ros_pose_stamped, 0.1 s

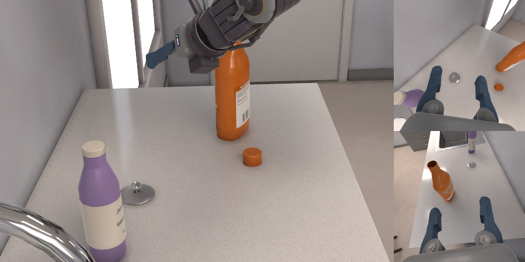R 350 -219 1186, 1 79 -61, 99 7 10, 72. L 370 229 1189, 56 -59 -58, -82 -51 -27, 62. Base. Camera 296 1088 1511, 5 -89 -46, -100 -3 -4
right_pose: {position: {x: 0.3495, y: -0.2192, z: 1.1862}, orientation: {x: -0.597, y: -0.669, z: -0.333, w: 0.292}}
right_gripper: {position: 0.0720}
left_pose: {position: {x: 0.3696, y: 0.2291, z: 1.1890}, orientation: {x: 0.746, y: -0.485, z: 0.444, w: 0.109}}
left_gripper: {position: 0.0625}
base: {forward: 0.0000, left: 0.0000, turn_left: 0.000}

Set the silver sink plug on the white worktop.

right_pose: {position: {x: 0.3495, y: -0.2195, z: 1.1863}, orientation: {x: -0.597, y: -0.669, z: -0.333, w: 0.292}}
left_pose: {position: {x: 0.3859, y: 0.2228, z: 1.1424}, orientation: {x: 0.800, y: -0.410, z: 0.429, w: 0.086}}
left_gripper: {position: 0.0568}
